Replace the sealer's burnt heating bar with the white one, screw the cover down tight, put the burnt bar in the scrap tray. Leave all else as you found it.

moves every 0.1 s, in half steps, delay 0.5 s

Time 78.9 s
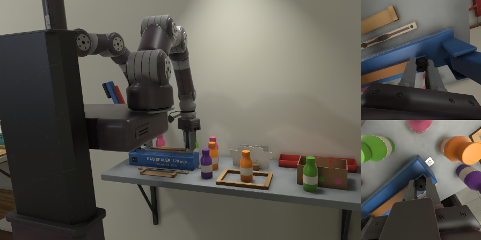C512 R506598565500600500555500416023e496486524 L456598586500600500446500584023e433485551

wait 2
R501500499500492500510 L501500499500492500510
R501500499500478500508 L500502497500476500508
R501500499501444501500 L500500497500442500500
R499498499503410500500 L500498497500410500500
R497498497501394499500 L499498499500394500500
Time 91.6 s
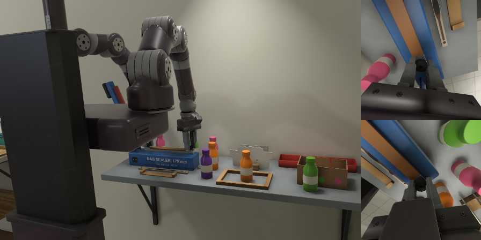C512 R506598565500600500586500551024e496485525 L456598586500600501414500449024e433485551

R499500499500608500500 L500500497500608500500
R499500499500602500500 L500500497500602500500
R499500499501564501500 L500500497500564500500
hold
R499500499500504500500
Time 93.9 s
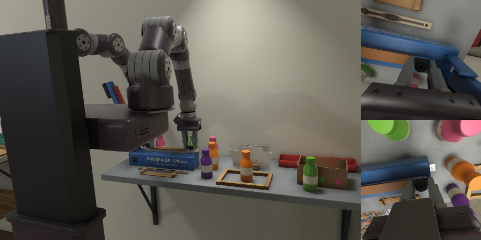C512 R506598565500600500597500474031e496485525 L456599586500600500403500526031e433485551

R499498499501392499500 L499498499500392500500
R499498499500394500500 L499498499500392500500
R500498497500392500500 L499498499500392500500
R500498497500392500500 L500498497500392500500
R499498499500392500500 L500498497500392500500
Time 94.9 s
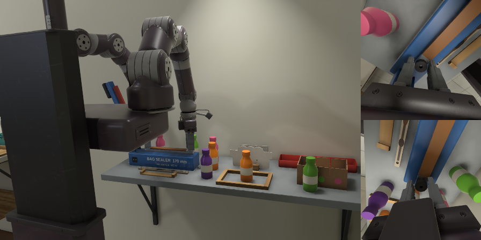C512 R506598565500600500477500597031e496485525 L456599586500600500523500403031e433486551

R499500499501606501490 L499498499500606500500
R499500499501610501500 L499498499501610499500
R499500499501610501500 L499500499501610499500
R499500499500608500500 L499500499501608499500
R499500499500610500500 L499500499501608499500
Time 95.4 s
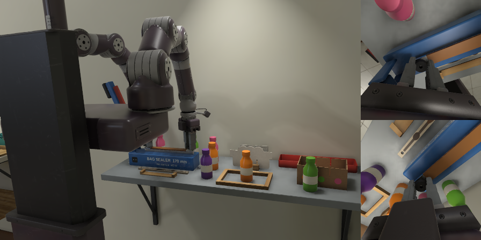C512 R506598565500600500451500587025e496485525 L456599586500600500548500413025e433486551

R499500499500608500500 L499500499503608500500
R499500499500608500500 L499500499503608500500
R499500499500608500500 L500500497501608499500
R499500499500610500500 L500500497500610500500
R499500499500608500500 L500500497500608500500
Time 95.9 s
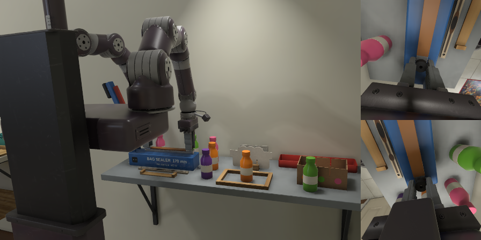C512 R506598565500600500549500587024e496485525 L456599586500600500450500413025e433486551

R499500499500608500500 L500500497501608499500
R499500499500608500500 L500500497500608497500
R499500499500610500500 L500500497499608499500
R499500499500600500500 L500500497500600500500
R499500499500562500500 L500500497500562500500
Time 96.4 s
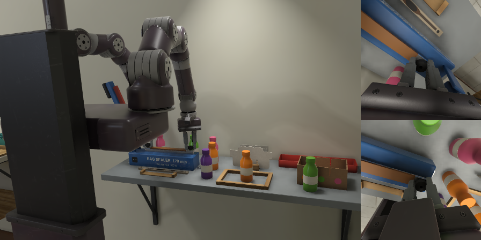C512 R506599565500600500600500502024e496485525 L456599586500600501400500498025e433486551

L500500497500522500500
hold
hold
R499500499500492500510 L500500497500490500510
R499500499500478500507 L500500497500476500507
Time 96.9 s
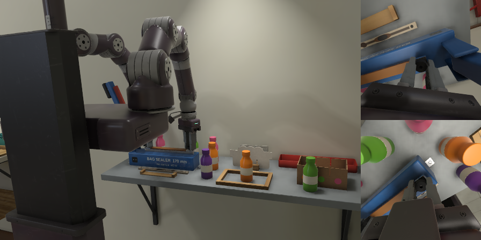C512 R506599565500600500555500416024e496485525 L456599586500600500445500584025e433486551

R499498499500442500500 L500498497500442500500
R499496499500408500500 L499496499500410500500
R500498497500394500500 L499498499500394500500
R500498497500392500500 L499498499500392500500
R499498499500392500500 L500498500500392500500
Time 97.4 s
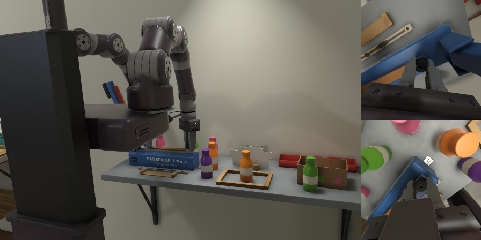C512 R506599565500600500548500412034e496485525 L456599586500600500452500588030e433486551

R499498499500392500500 L500498500500392500500
R499498499500390500500 L499498499500390500500
R500498497501392501500 L499498499500390500500
R500498497503392500500 L500498497500392500500
R499498499501390499500 L500498497500392500500
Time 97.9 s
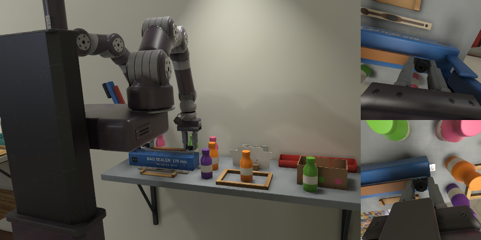C512 R506599565500600500597500474031e496485525 L456599586500600500403500526032e433486551

R499498499499392499500 L497498497500392500500
R499498499500394500500 L499498499500392500500
R499498499500392500500 L499498499500392500500
R500498497501390499500 L499498499500392500500
R500498497501390499500 L499498499500390500500
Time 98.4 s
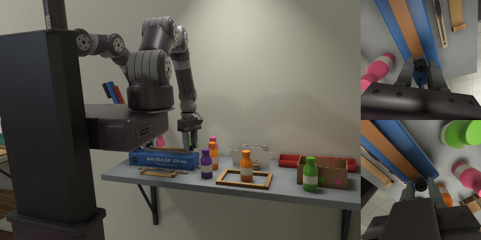C512 R506599565499600500572500570031e496485525 L456599586500600500428500430032e433486551

R499498499500402500487 L500498497500400500488
R499498499500446500500 L500498497500446500500
R499500499500500500500 L499498499500500500500
R499500499500554500500 L499498499500554500500
R499500499500590500500 L499498499501592501500
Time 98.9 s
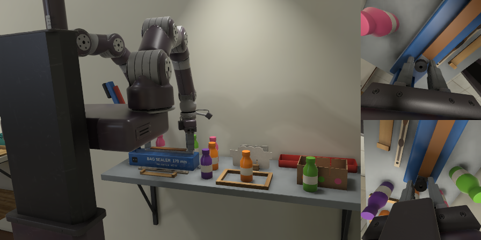C512 R506599565500600500476500597031e496485525 L456599586500600500523500403032e433486551

R499500499500606500500 L499498499500606500490
R499500499500610500490 L499498499500608500500
R499500499500610500500 L499498499501608499500
R500500497500608500500 L499498499501608499500
R500500497500608500500 L499498499501608499500
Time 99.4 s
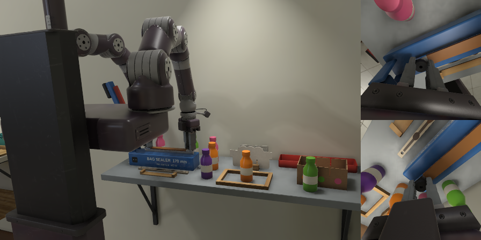C512 R506599565500600500452500588025e496485525 L456599586500600500548500412025e433486551

R500500497500608500500 L499498499501608499500
R500500497500608500500 L499498499501610499500
R500500497500610500500 L499498499501610499500
R500500497500610500500 L499498499501608499500
R499500499500608500500 L500498497501608499500
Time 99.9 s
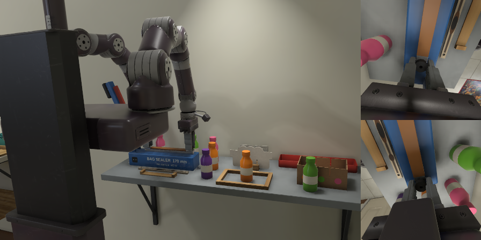C512 R506599565500600500549500587024e496485525 L456599586499600500451500413025e433486551

R499500499500608500500 L500498497501608499500
R499500499500608500500 L500498497500608497500
R499500499500608500500 L500498497499608499500
R499500499500600500500 L500498497499600499500
R499500499500562500500 L500498497499562499500
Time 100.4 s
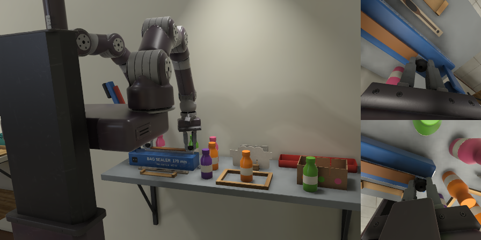C512 R506599565500600500600500502024e496485525 L456599586500600500400500498025e433486551

R499500499500522500500 L500498497499522499500
R499500499500504500500
hold
R499500499500498500510 L500498497499498499510
R497500497500490500507 L500498497499492499507
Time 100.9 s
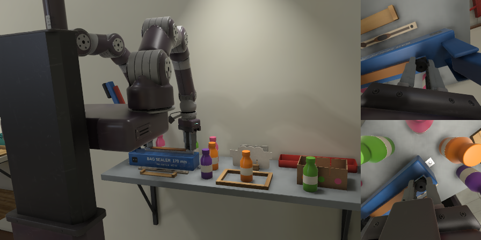C512 R506599565500600500555500417024e496485525 L456599586500600500445500583025e433486551

R499500499500478500500 L500498497499480499500
R499498499500444500500 L499498499500444500500
R499498499500408500500 L499498499500410500500
R499498499500394500500 L499498499500396500500
R500498497500392500500 L499498499500392500500
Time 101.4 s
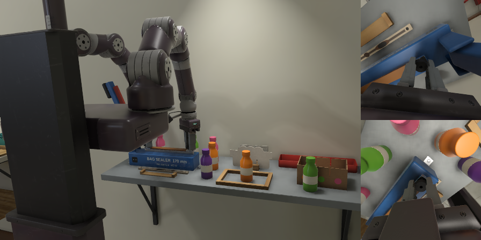C512 R506599565500600500546500411027e496485525 L456599586500600500453500588027e433486551

R500498497500392500500 L499498499500390500500
R499498499500392500500 L500498497500390500500
R499498499501392499500 L500498497500392500500
R499498499501392499500 L499498499500392500500
R499498499500392500500 L499498499500394500500
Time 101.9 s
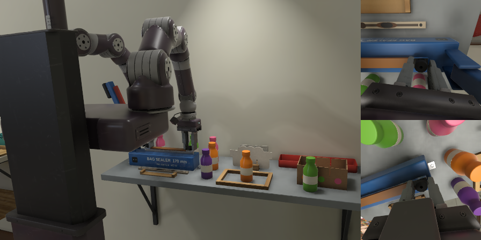C512 R506599565500600500589500455031e496486525 L456599586500600500411500546032e433486551

R499498499500392500500 L499498499500392500500
R501498499500392500500 L500500500500392500500
R500498497500392500500 L499500499500392500500
R499498499500392500500 L499498496500392500500
R499498499500394500500 L499498496500394500500
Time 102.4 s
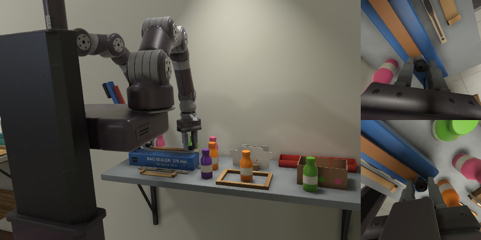C512 R506599565500600500584500554031e496485525 L456599586500600500416500446032e433486551

R499498499501392499500 L499498499500392500500
R500498497501400499487 L499498499500398500487
R500498497500444500500 L499498499500444500500
R499498499500498500500 L500498497500500500500
R499498499500552500500 L500498497500554500500
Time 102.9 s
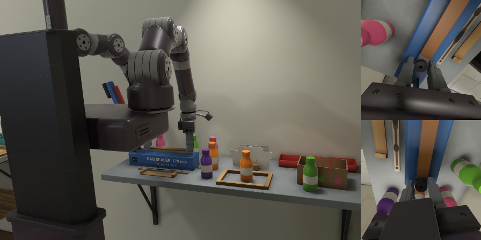C512 R506599565500600500497500600031e496486525 L456599586499600500503500400032e433486551

R499498499500592500492 L500498497500592500500
R499498499500608500500 L500498497500606500490
R499498499500608500500 L500498497500608500500
R499498499500606500500 L500498497501608499500
R500498497500610500500 L500498497501610499500
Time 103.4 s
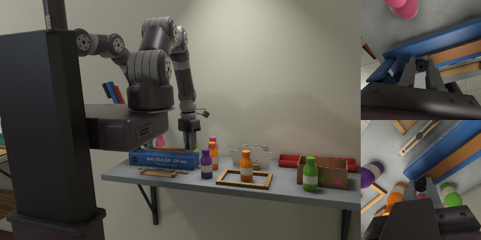C512 R506599565500600500439500580024e496485525 L456599586500600500560500420025e433486551

R500498497500610500500 L500498497501610499500
R500498497500608500500 L500498497501608499500
R500498497500608500500 L500498497501606499500
R500498497500608500500 L500498497501608499500
R500498497500608500500 L500498497501608499500
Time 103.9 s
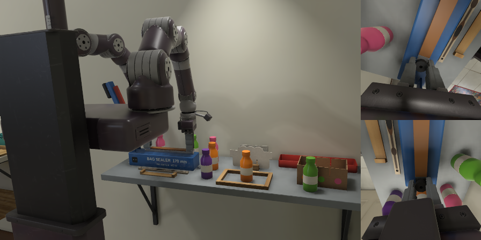C512 R506599565500600500530500595024e496485525 L456599586499600500470500405025e433486551

R500498497500608500500 L500498497500608497500
R499498499500610500500 L500498497500610497500
R499498499500610500500 L500498497500610497500
R497498497500608500500 L500498497499608499500
R497498497500600500500 L500498497500600500500
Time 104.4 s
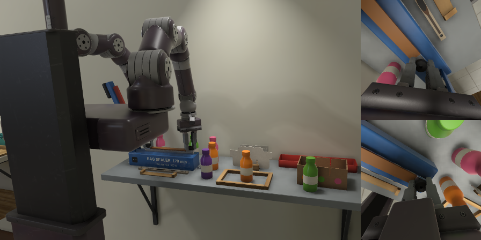C512 R506599565500600500597500522024e496485525 L456599586499600500403500477025e433486551

R497498497500562500500 L500498497499562499500
R497498497500522500500 L500498497499522499500
hold
hold
R497498497500490500510 L500498497499492499510
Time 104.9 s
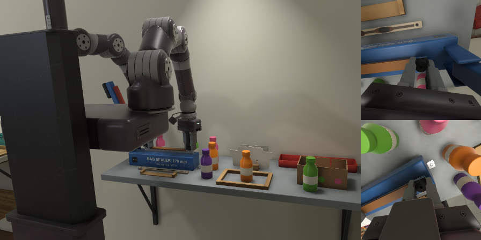C512 R506599565500600500569500428024e496486525 L456599586500600500431500572025e433486551

R497498497500476500507 L500498497499478499507
R497498497500442500500 L499498499500442500500
R499498499500408500500 L499498499500408500500
R500498500500394500500 L499498499500394500500
R501498499500392500500 L499498499500392500500
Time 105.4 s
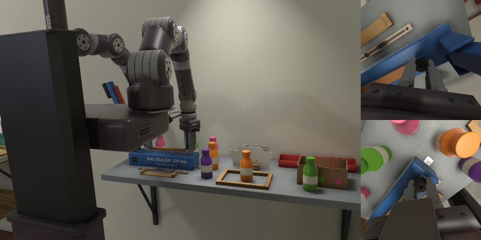C512 R507599565500600500546500411024e496485525 L456599586500600500454500589025e433486551

R500498497500390500500 L499498499500390500500
R499498499501392499500 L500498497500392500500
R499498499501392499500 L500498497500390500500
R499498499500390500500 L499498499500390500500
R500498497500390500500 L499498499500390500500
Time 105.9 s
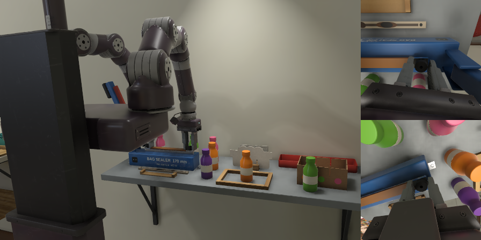C512 R506599565500600500589500455031e496486525 L456599586500600500411500545032e433486551

R500498497500392500500 L499498499500392500500
R499498499500390500500 L499498499500392500500
R499498499501390499500 L499498499500392500500
R499498499501392499500 L499498499500390500500
R499498499500392500500 L497498497500390500500
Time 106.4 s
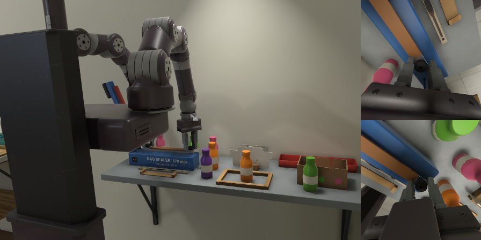C512 R506599565500600500584500554031e496486525 L456599586499600500416500446032e433486551

R499498499500390500500 L499498496500390500500
R500498497500400500469 L500498497500400500468
R500498497500444500500 L500498497500446500500
R499498499501498499500 L500498497500498500500
R499498499501548499500 L500498497500546500500
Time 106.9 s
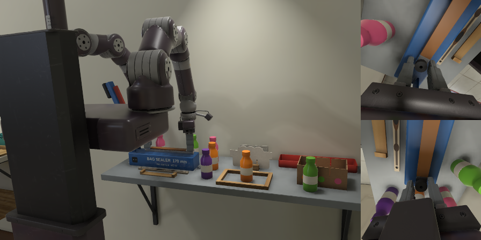C512 R506599565500600500496500600031e496486525 L456599586499600500504500400032e433486551

R499498499501580501500 L500498497500580500500
R499498499501594501500 L500498497500594500500
R499498499500594500500 L500498497501594499500
R499498499500596500500 L500498497501596499500
R499498499500594500500 L500498497501594499500
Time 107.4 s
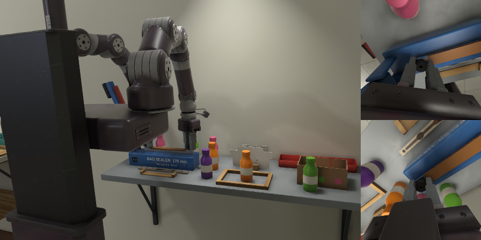C512 R506599565500600500438501578023e496486525 L456599586500600500562500422024e433486551

R499498499500594500500 L500498497501596499500
R500498497500594500500 L500498497501594499500
R500498497500594500500 L500498497501594499500
R500498497500594500500 L500498497501594499500
R500498497500594500500 L500498497501594499500
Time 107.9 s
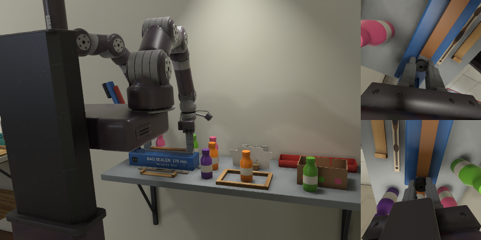C512 R506599565500600500517500599023e496486525 L456599586499600500484500401024e433486551

R499498499500594500500 L500498497501594499500
R499498499500596500500 L500498497500594497500
R499498499500594500500 L500500497499594499500
R499498499500584500500 L500500497500584500500
R499498499500570500500 L500500497500568500500
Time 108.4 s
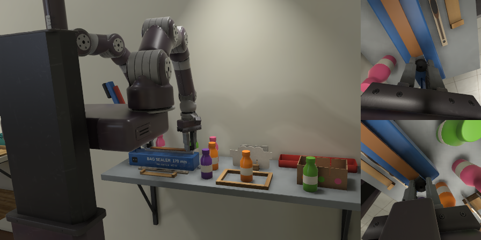C512 R506599565500600500588500548023e496485525 L456599586499600500412500452024e433486551

R499498499500544500500 L500500497499542499500
hold
L500498500501504499500
hold
hold
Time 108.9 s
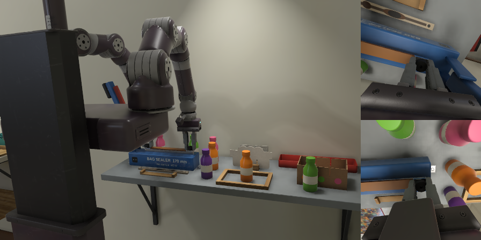C512 R506599565500600500594500467023e496486525 L456599586500600500406500533024e433486551

L500498500500528500500
L501498499500554500500
L500498497501564499500
L500498497501558499500
L500498497500536500500
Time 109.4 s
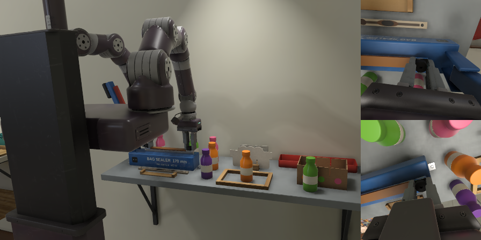C512 R506599565500600500587500451023e496486525 L456599586500600500413500550025e433486551

hold
hold
R497498497501502501514 L500498497500504500517
hold
hold
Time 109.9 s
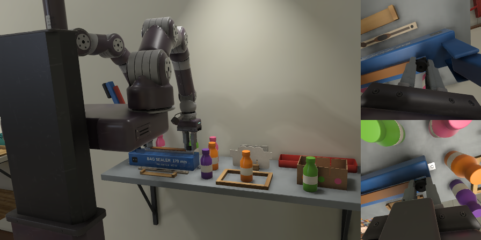C512 R506599565500600500587500450023e496486525 L456599586500600500441500581024e433486551

hold
hold
R501496499
R501492499 L500492500
R499480499 L499478499
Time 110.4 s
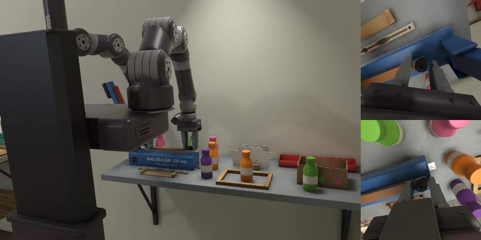C512 R506599565500600500587500450037e496486525 L456599586500600500446500584040e433486551

R496466496499498499500 L497464494499496499500
R489462489497484497500 L492458483494482497500
R479468476494468497500 L485456470489464494500
R464478463489446497500 L478456452482444493500
R454486455485426496485 L470458437475428491500
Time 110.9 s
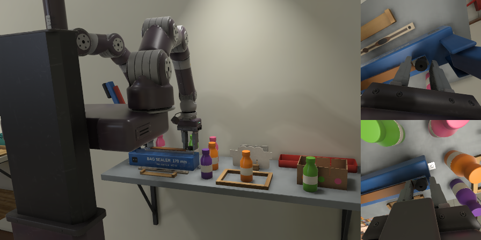C512 R506598565500600500586500449037e496485525 L456598586500600500446500584040e433485551

R451496458483418494500 L469458433472420488500
R450504468483416494500 L469460433472418488500
R449516482482416493500 L470462437470416490500
R451524495482416493500 L473466443470416490500
R453530503483418494500 L475472449472418488500
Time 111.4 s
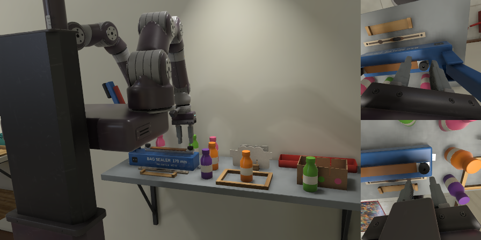C512 R501590560503600495598496480036e492477523 L453587578507599491422511561040e429475548

R455532508485420496500 L475474454472418488500
R462528509487430496500 L477478459472418488500
R469522508489444497500 L477480461472416488530
R479514504493462498500 L477482464472418488500
R487508501497476500500 L477482467472418488500
